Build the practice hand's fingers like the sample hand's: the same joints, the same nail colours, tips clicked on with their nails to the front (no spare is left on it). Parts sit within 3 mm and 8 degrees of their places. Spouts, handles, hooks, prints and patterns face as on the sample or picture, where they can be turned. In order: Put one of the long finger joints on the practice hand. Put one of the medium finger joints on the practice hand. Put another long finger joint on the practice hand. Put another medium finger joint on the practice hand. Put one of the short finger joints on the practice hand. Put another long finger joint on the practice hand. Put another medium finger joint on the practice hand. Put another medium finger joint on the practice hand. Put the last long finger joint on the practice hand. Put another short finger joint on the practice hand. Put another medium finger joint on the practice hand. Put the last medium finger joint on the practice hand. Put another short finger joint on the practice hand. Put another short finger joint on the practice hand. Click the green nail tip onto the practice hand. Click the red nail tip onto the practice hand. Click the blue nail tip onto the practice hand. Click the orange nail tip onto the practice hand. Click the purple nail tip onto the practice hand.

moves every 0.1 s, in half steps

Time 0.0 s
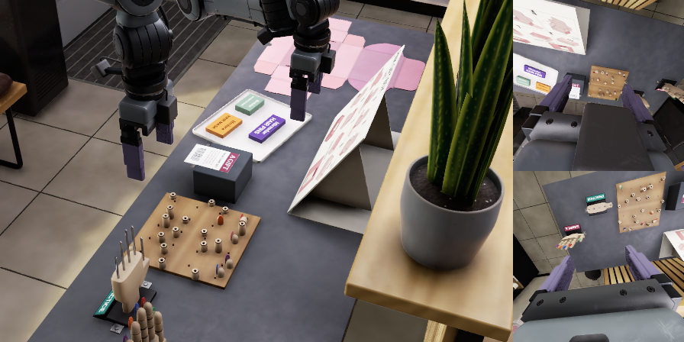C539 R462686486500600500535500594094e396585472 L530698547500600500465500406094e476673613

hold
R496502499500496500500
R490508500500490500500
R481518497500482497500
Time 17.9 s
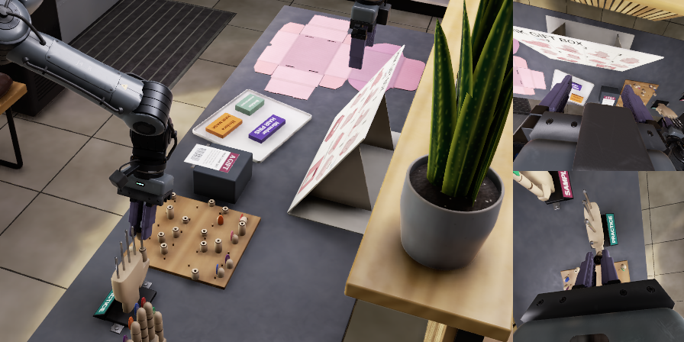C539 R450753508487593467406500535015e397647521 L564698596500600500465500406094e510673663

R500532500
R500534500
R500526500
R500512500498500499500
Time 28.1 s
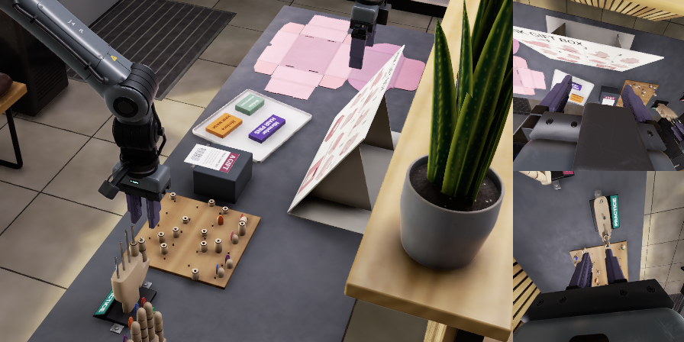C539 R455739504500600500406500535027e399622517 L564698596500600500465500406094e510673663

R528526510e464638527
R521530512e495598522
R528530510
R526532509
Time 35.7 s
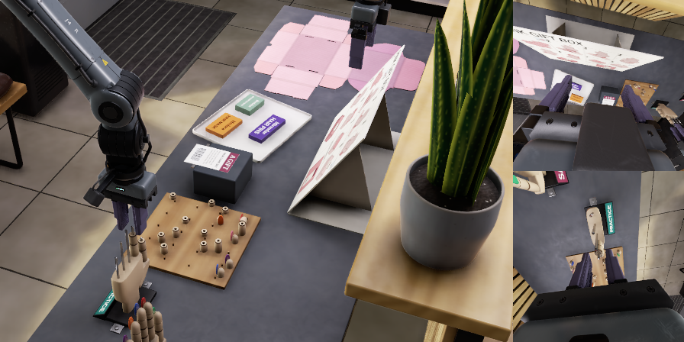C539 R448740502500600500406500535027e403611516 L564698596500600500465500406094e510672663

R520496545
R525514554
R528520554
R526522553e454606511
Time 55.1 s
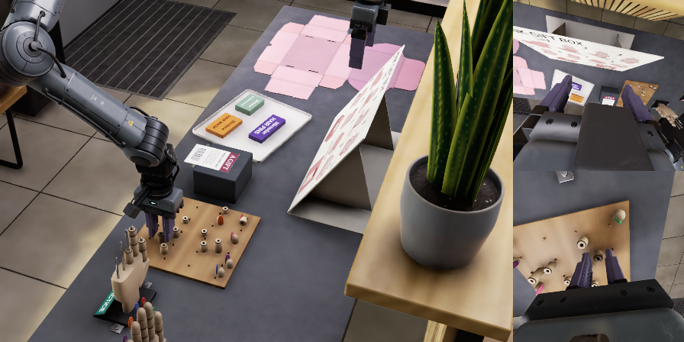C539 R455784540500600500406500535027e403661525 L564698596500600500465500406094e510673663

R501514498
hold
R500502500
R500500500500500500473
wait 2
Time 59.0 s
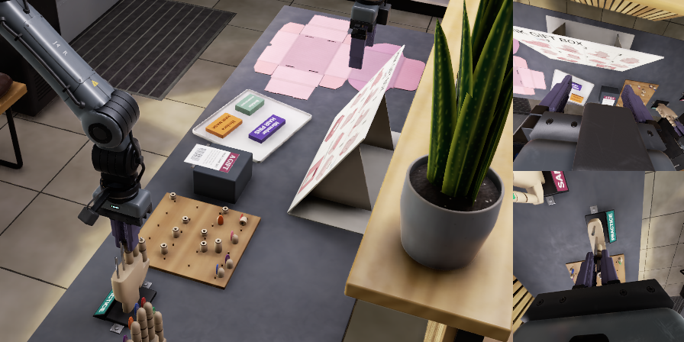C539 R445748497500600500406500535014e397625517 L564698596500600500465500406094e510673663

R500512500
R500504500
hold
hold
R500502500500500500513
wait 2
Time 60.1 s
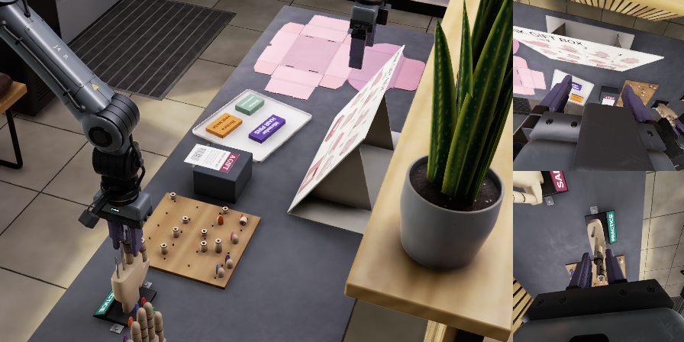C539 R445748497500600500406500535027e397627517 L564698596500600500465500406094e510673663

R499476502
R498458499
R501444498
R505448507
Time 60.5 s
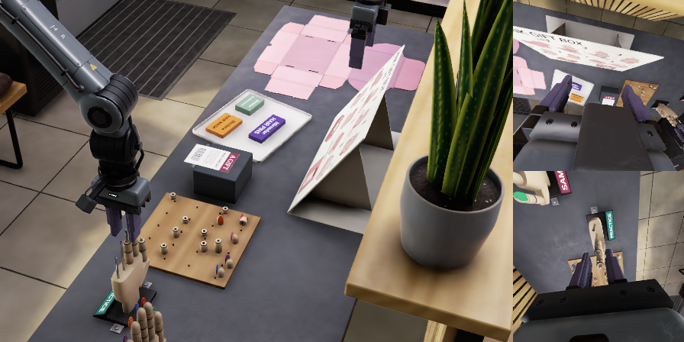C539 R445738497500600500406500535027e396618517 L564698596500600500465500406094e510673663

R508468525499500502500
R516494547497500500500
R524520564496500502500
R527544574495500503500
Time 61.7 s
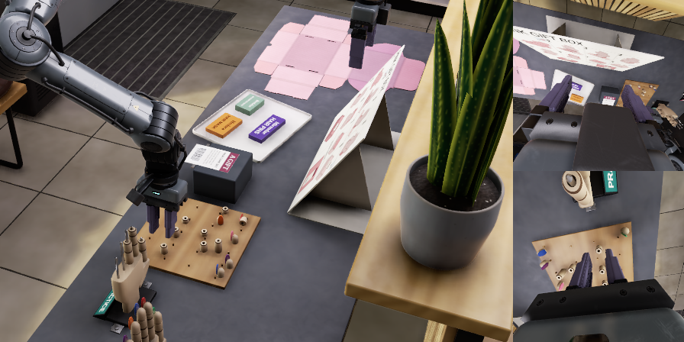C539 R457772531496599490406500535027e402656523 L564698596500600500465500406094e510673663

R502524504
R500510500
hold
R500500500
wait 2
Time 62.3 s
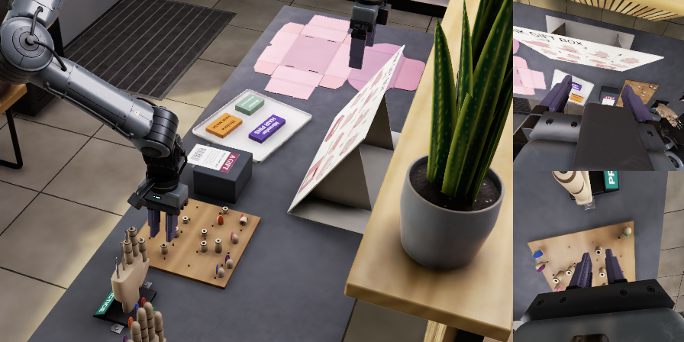C539 R457775531496599489406500535027e403658524 L564698596500600500465500406094e510673663

R500514500
R500530500
R500542500
R500544500
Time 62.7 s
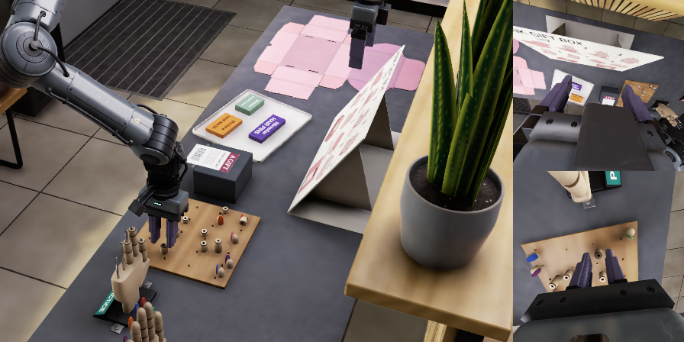C539 R458780531496599489406500535027e404662526 L564698596500600500465500406094e510673663

R500530500
R500514500
R501506498
R500502500
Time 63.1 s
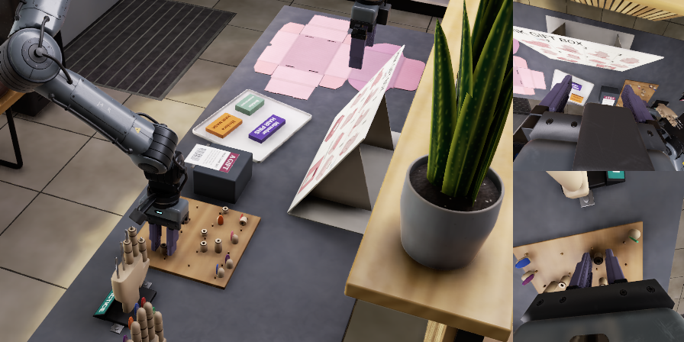C539 R458785531496599489406500535027e405665527 L564698596500600500465500406094e510673663

hold
R500500500500500500473
R500500500
hold
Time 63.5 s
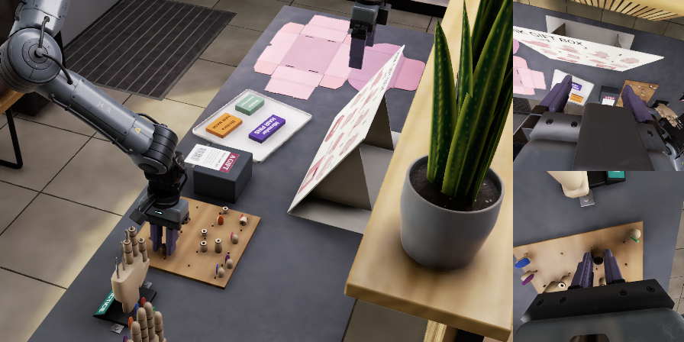C539 R458785531496599489406500535023e405665527 L564698596500600500465500406094e510673663

hold
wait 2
R500498500
R500484500
R500466497
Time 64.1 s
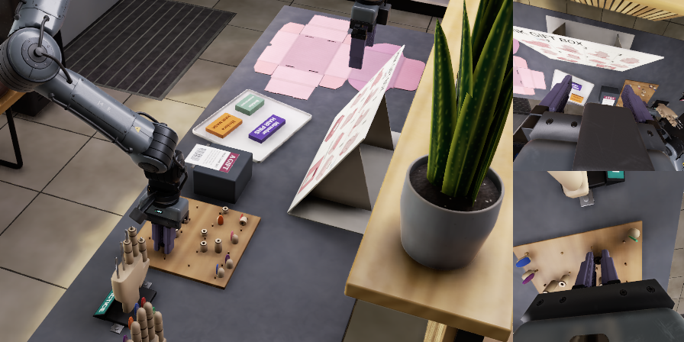C539 R458783531496599489406500535015e405664527 L564698596500600500465500406094e510673663

R496440486
R491418477
R487408469
R485408462
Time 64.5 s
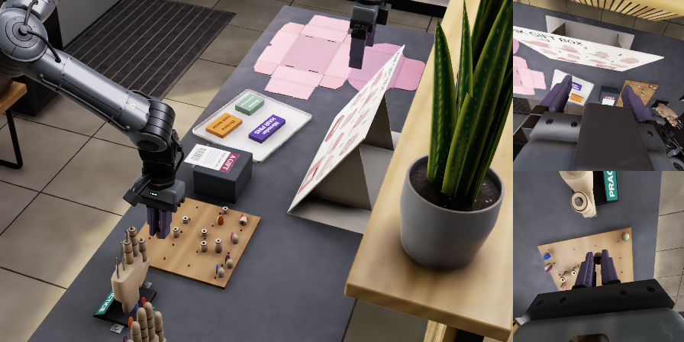C539 R456767526496599489406500535015e401651521 L564698596500600500465500406094e510673663

R483410455
R481412448
R479414444
R479420441
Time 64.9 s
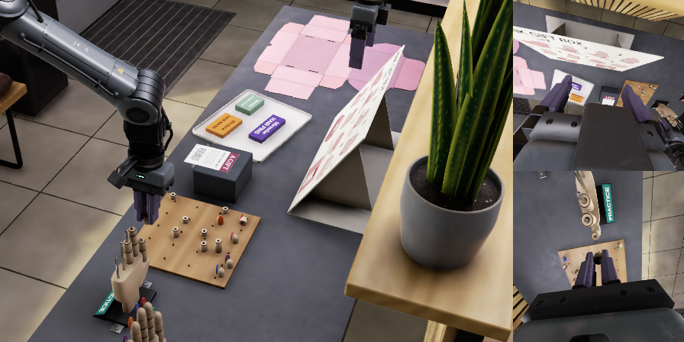C539 R452747515496599489406500535015e398630517 L564698596500600500465500406094e510673663

R478428435
R477438431
R479460438
R481482451
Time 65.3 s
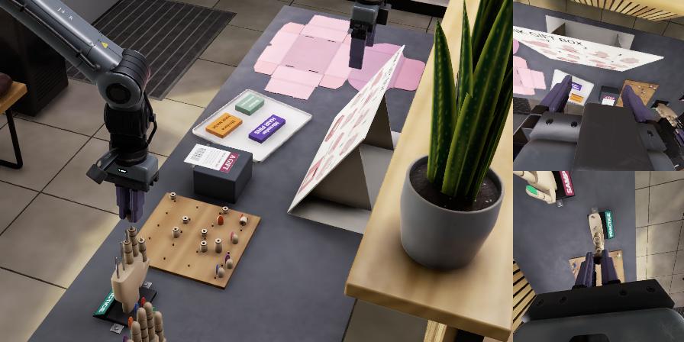C539 R447733501496599489406500535015e396614518 L564698596500600500465500406094e510673663

R489496470
R494502485
R497502495
hold
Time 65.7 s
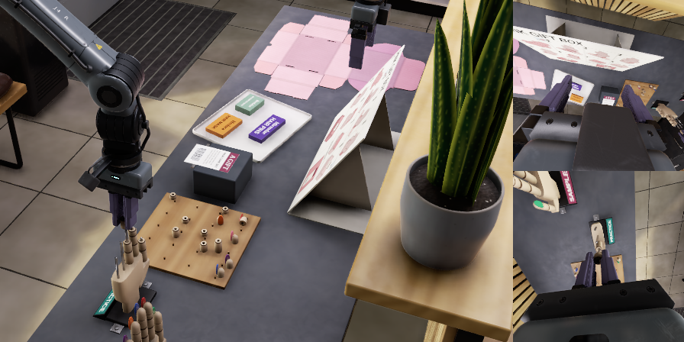C539 R445733496496599489406500535015e396613518 L564698596500600500465500406094e510673663

hold
hold
R500506500
R500514500
R502520501
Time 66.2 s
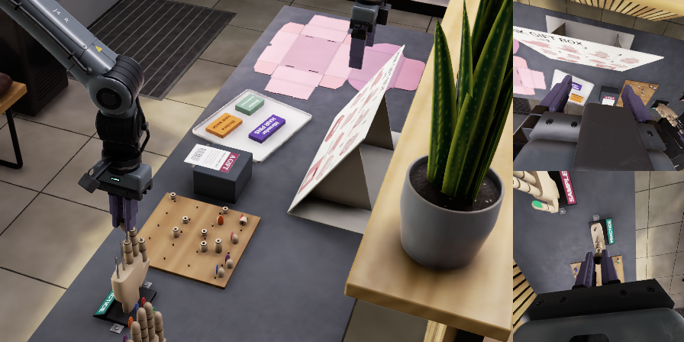C539 R445734496496599489406500535015e396614518 L564698596500600500465500406094e510673663

R502524501
R500532500
R500536500
R500526500
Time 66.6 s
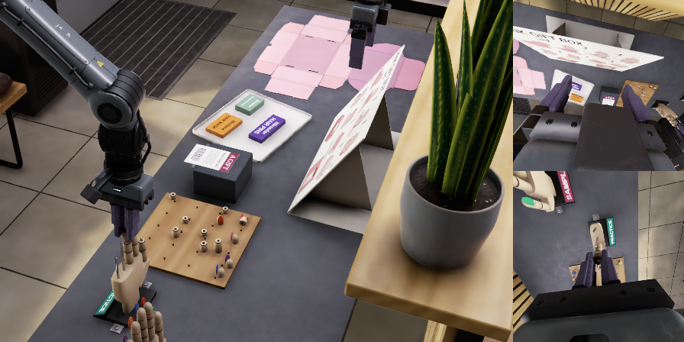C539 R445741497496599489406500535015e397620517 L564698596500600500465500406094e510673663

R498512499
R498504499
hold
hold
R500502500500500500512
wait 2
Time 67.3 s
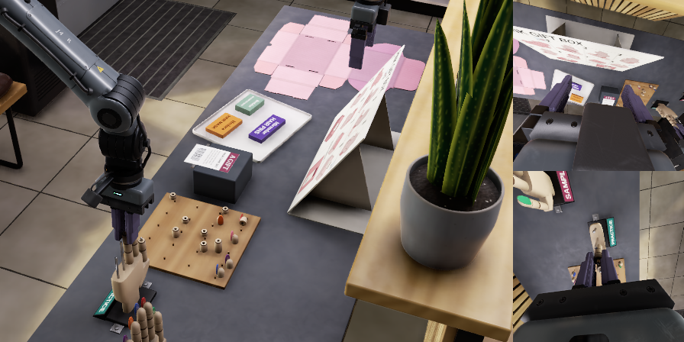C539 R445743496496599489406500535015e397622517 L564698596500600500465500406094e510673663

hold
hold
hold
R500492500
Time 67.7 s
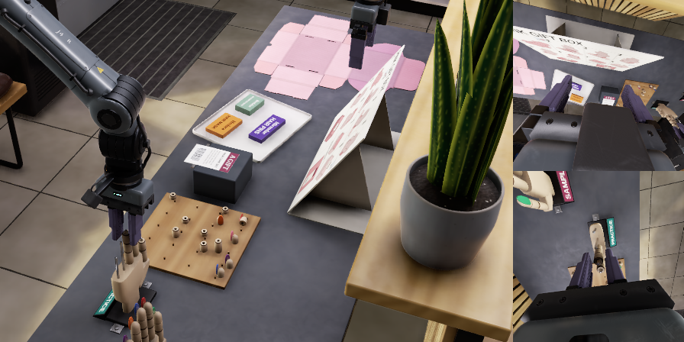C539 R445743496496599489406500535027e397622517 L564698596500600500465500406094e510673663

R500478500
R502468501
R505464504500502500500
R518476515500508500500
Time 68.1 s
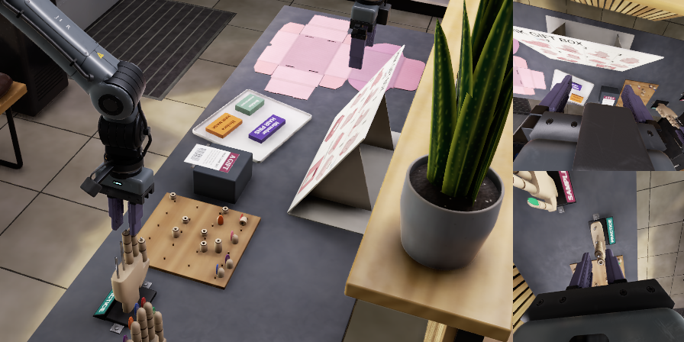C539 R446737497496599489407500536027e396617517 L564698596500600500465500406094e510673663

R534496528501514498500
R550520544504520498500
R560538553504524498500
R566546558504528498500
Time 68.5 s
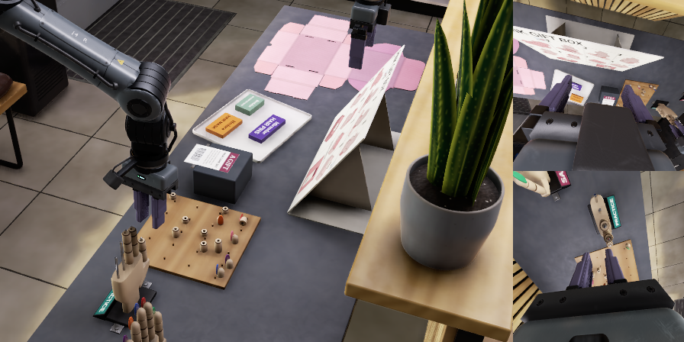C539 R458741507496600492414500551027e398629517 L564698596500600500465500406094e510673663

R566552558504528498500e538600508
R566554555504528498500e542590512
R565556554504528495500e544586519
R559560554504528495500
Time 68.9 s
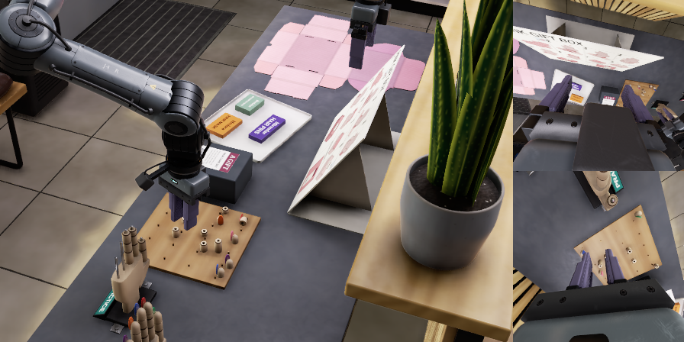C539 R472754520497600496427500569027e407650520 L564698596500600500465500406094e510673663

R559562551503528497500
R558564549503528497500
R554564545504528495500
R540560536503524497500
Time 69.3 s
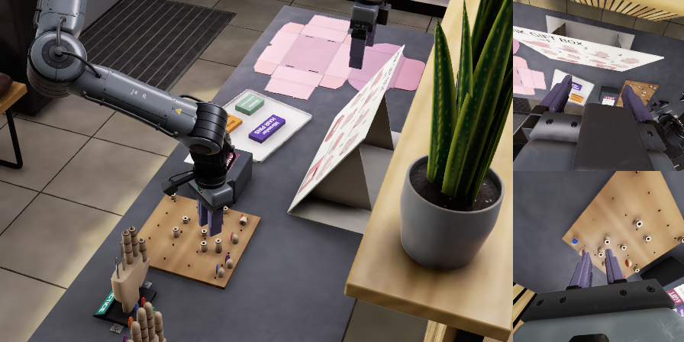C539 R484768530499600500444499583027e417666527 L564698596500600500465500406094e510672663

R526550525500518497500
R515536513500512497500
R506520505501506498500
R503508500
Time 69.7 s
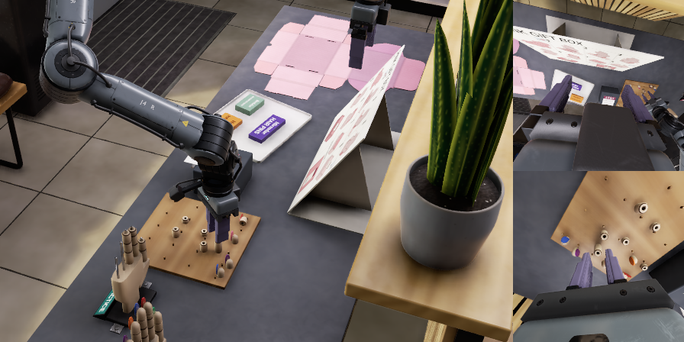C539 R487775533500600500450500587027e421672531 L564698596500600500465500406094e510672663

hold
hold
hold
R500510500
R500522500
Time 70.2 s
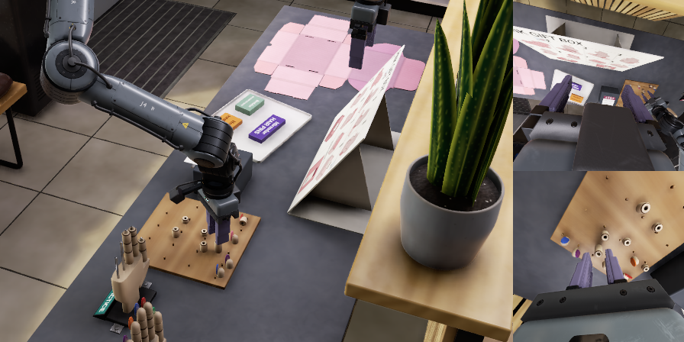C539 R487776532500600500450500587027e421673531 L564698596500600500465500406094e510672663

R502530501
R500530500
R500522500
R500512500
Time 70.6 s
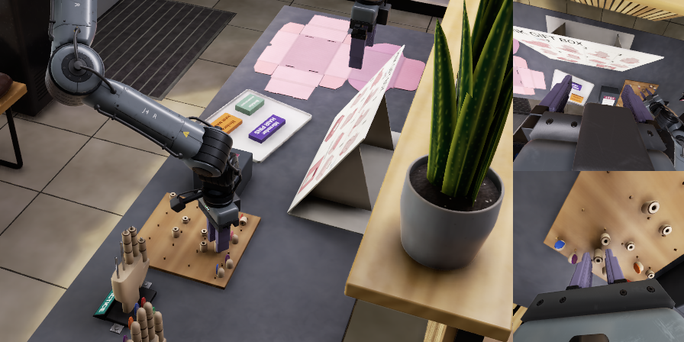C539 R487782533500600500450500587027e423675533 L564698596500600500465500406094e510672663

hold
hold
R500498500500502500473
hold
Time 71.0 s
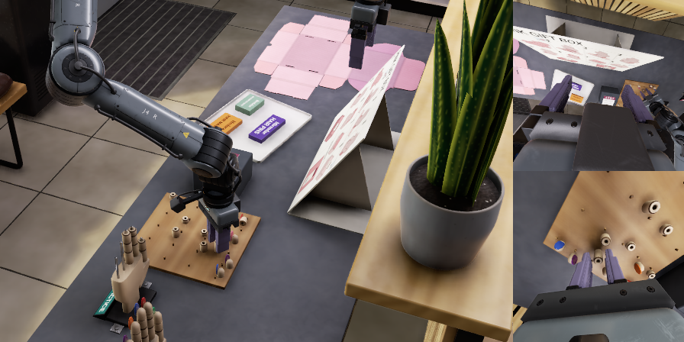C539 R487782533500600500451500587027e423676533 L564698596500600500465500406094e510672663

R500500500
hold
hold
hold
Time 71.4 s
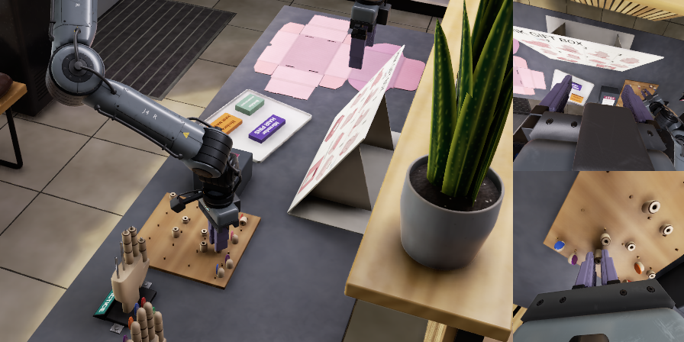C539 R487782533500600500451500587014e423676533 L564698596500600500465500406094e510672663

R500498500
R500486500500498500500
R497468497500496500500
R487442487500490500500
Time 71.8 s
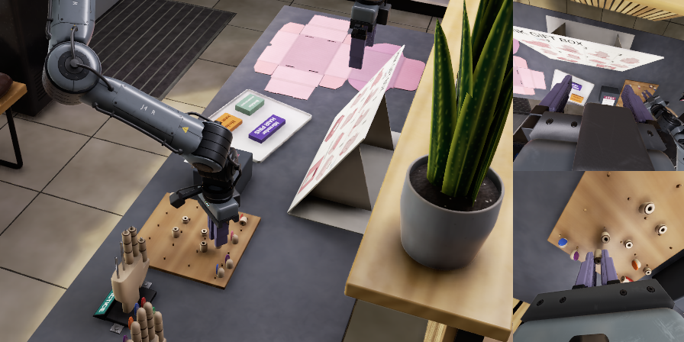C539 R487777532500600500449500586014e422674532 L564698596500600500465500406094e510672663

R477422478500482500500
R464416468500476500500
R457420461500476500500
R450424456502476501500
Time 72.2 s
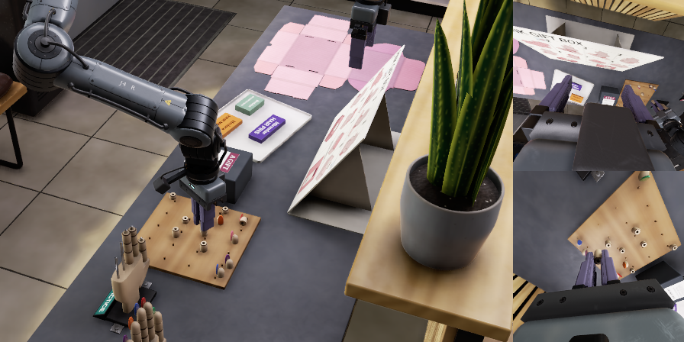C539 R480761526501600500436501577014e413661524 L564698596500600500465500406094e510672663

R448426449502476501500
R445430447500476500500
R443434447500476500500
R439440445502476501500
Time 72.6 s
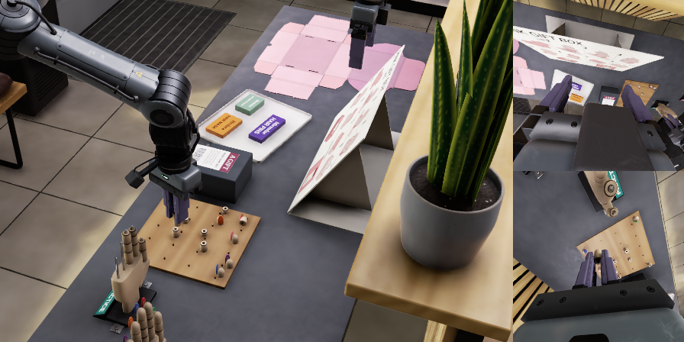C539 R466743513500600500422500562014e403642518 L563698596500600500465500406094e510672663

R441442443500476500500
R439444442500476500500
R435450441500476500500
R438462440500478500500
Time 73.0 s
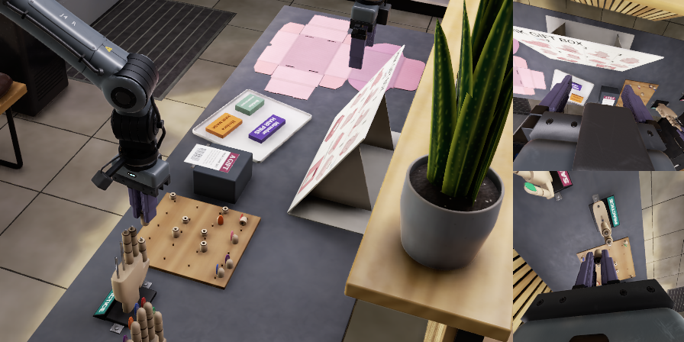C539 R452732500500600500411500546014e397619517 L564698596500600500465500406094e510672663

R442478444500480500500
R456500459500484500500
R470516473500488500500
R485518487500492500500
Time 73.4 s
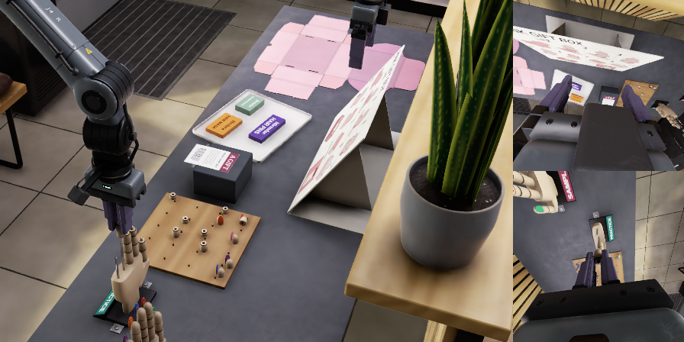C539 R444731492500600500407500537014e396611518 L564698596500600500465500406094e510672663

R494512495
R498506499
hold
R500500500
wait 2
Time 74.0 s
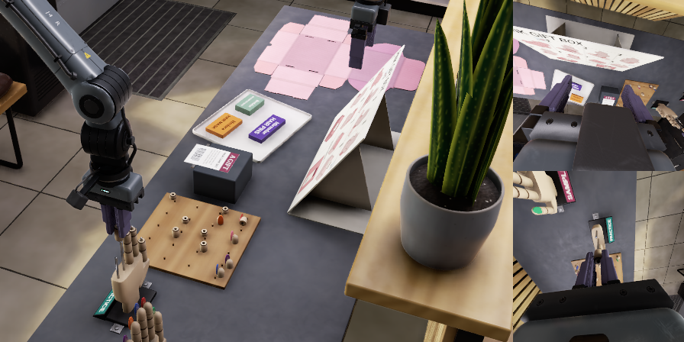C539 R443733491500600500406500535014e396612518 L564698596500600500465500406094e510672663

hold
R500506500
R500514500
R500526500
R500538500
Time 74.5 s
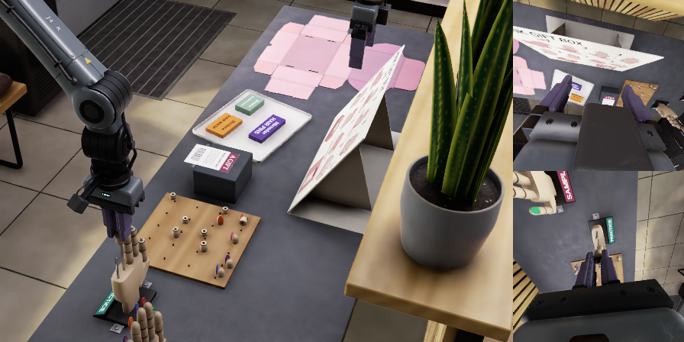C539 R443735491500600500406500535014e396615517 L564698596500600500465500406094e510672663

R500554500
R500566500
R500564500
R500554500
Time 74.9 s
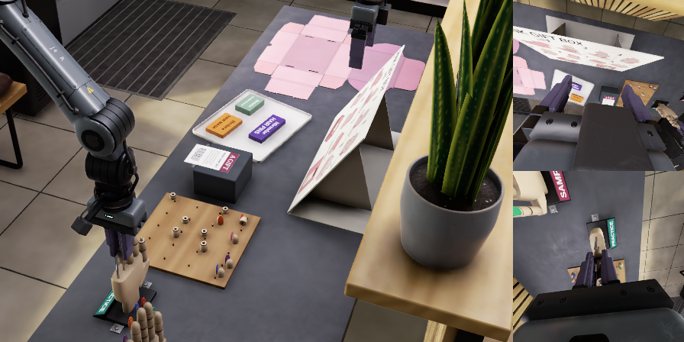C539 R443750492500600500406500535014e397628517 L564698596500600500465500406094e510672663

R500534500
R500518500
hold
hold
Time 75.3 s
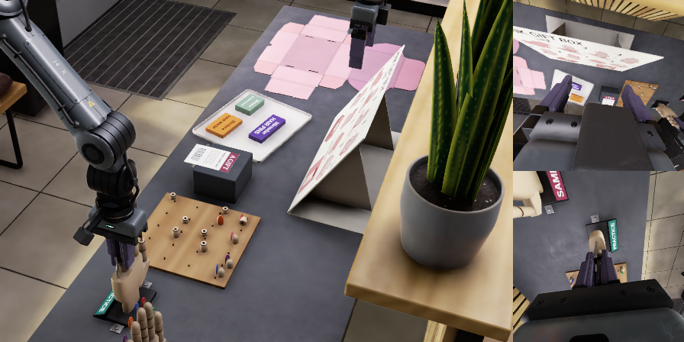C539 R443754491500600500406500535014e398632518 L564698596500600500465500406094e510672663

hold
R500504500500498500513
hold
hold
hold
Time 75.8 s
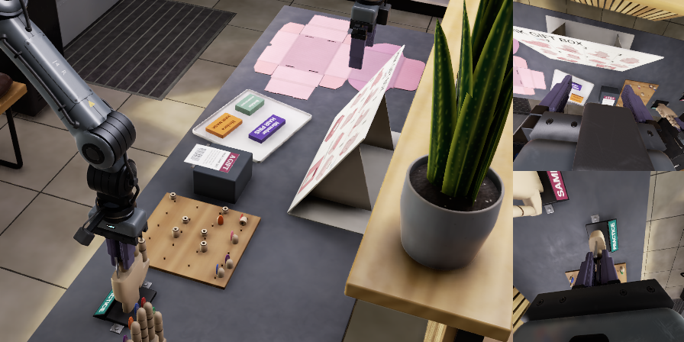C539 R443754491500600500406500535021e398632518 L564698596500600500465500406094e510672663

hold
hold
R500490500
R500474500
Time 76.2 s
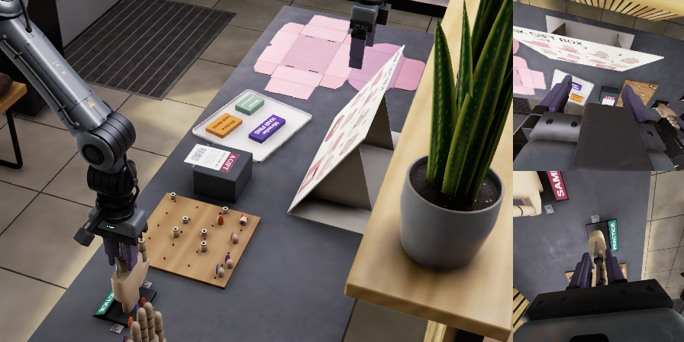C539 R443754491500600500406500535027e398632518 L564698596500600500465500406094e510672663

R500452500
R498428499
R502422504500498500500
R510436513500494500500
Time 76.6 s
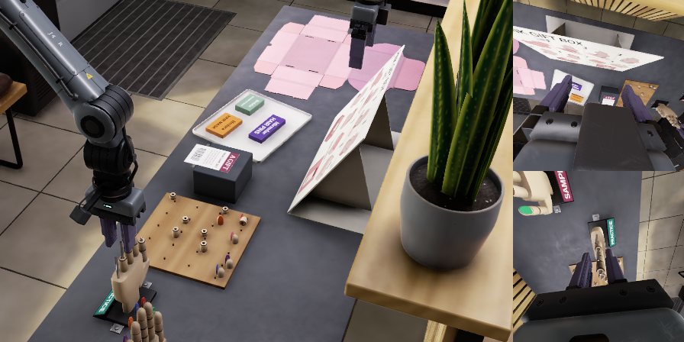C539 R443740492500600500406500534027e397618517 L564698596500600500465500406094e510672663

R522462533501490498500
R535488555500488500500
R546512570502484501500
R551530579502482501500
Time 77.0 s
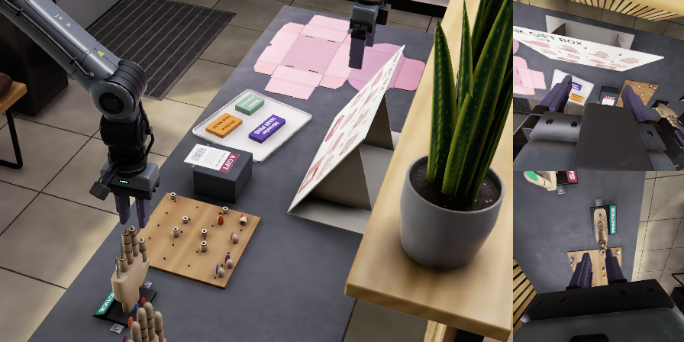C539 R449735500500600500404500527027e397618517 L563698596500600500465500406094e510672663

R553542580500480500500
R554550579500480500500
R551556576500480500500
R550558575500480500500
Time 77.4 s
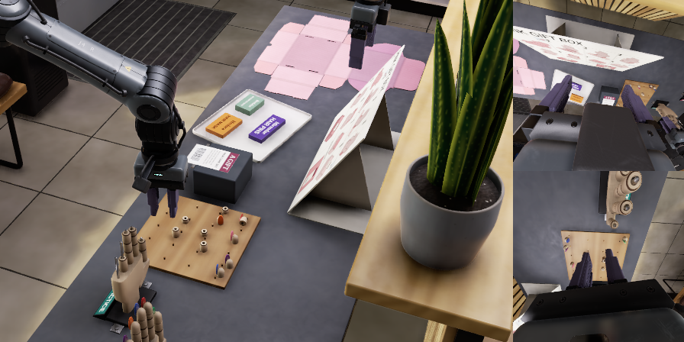C539 R462747520500600500400500510027e400639518 L564698596500600500465500406094e510672663

R548560574500482500500
R547564572500482500500e539586522
R545568568500480500500e542578524
R544570563498480499500
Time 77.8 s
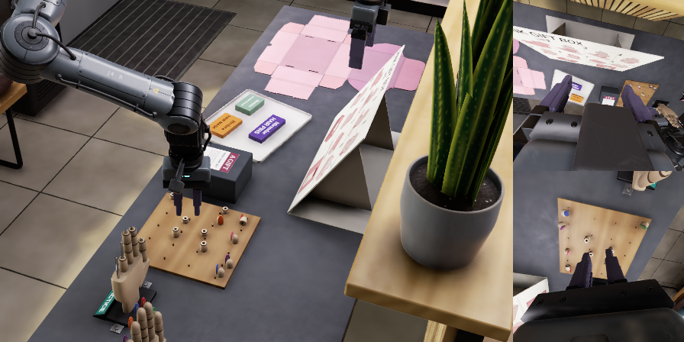C539 R473761536500600500400500495027e408658523 L564698596500600500465500406094e510673663

R536566553498484499500
R523556538500488500500
R513540521500490500500
R505522509
